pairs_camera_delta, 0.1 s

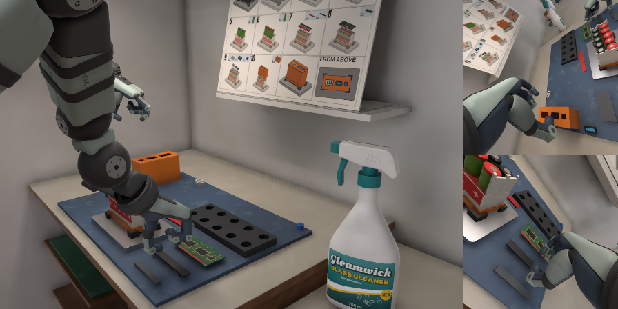R -104 160 665, 2 96 29, 79 -19 59, 13, tips 14 21 90, 15 57 91, 5 37 63, -8 34 56. L -251 -81 982, 3 96 28, -98 -2 17, 31, tips 12 -9 91, 13 -70 92, 5 -37 62, -8 -34 55. Base. Camera 378, -2 -96 -28

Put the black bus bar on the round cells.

R: position x=-1 y=+0 z=+0 rotation rx=+0.0 ry=-0.1 rz=+0.0 grip=-1 thumb thumb_x=+0 thumb_y=+0 thumb_z=+0 index index_x=+0 index_y=+1 index_z=+0 middle middle_x=+0 middle_y=+1 middle_z=+0 ring ring_x=+0 ring_y=+1 ring_z=+0 | L: grip=+1 thumb thumb_x=+0 thumb_y=+0 thumb_z=+0 index index_x=+0 index_y=+0 index_z=+0 middle middle_x=+0 middle_y=+0 middle_z=+0 ring ring_x=+0 ring_y=+0 ring_z=+0 | base forward=+0 left=+0 turn_left=+0.0
